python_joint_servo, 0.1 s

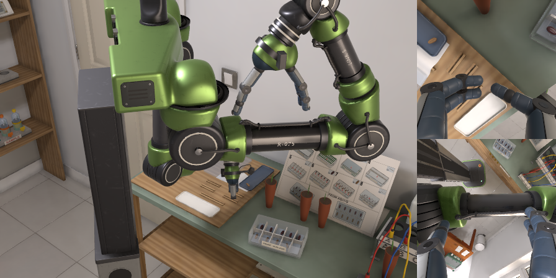R joints 4 80 131 3 109 -2, 246 -236 1645, 0 0 -100, 100 0 0, 126, tips 0 -75 146, 12 74 147, -12 74 147. L joints 36 -12 100 27 -110 44, 335 346 931, 11 8 -99, -23 -97 -10, 12, tips 0 15 129, 12 -14 130, -12 -14 131. Torso joints 842. Base. Camera -68 -1083 2128, 17 83 -54, 98 -21 0
right.servo_j([0.069, 1.395, 2.287, 0.046, 1.904, -0.038])
right.gripper.move(0.126)
right.move_thumb(0.000, -0.075, 0.146)
right.move_index(0.012, 0.074, 0.147)
right.move_middle(-0.012, 0.074, 0.147)
left.servo_j([0.621, -0.209, 1.748, 0.464, -1.929, 0.761])
left.gripper.move(0.012)
left.move_thumb(0.000, 0.015, 0.129)
left.move_index(0.012, -0.014, 0.130)
left.move_middle(-0.012, -0.014, 0.131)
torso.move(0.842)
base.move(0.000, 0.000, 0.000)

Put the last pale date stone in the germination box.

right.servo_j([0.068, 1.394, 2.287, 0.046, 1.905, -0.037])
left.servo_j([0.668, -0.119, 1.662, 0.115, -1.951, 0.184])
left.move_index(0.012, -0.013, 0.130)
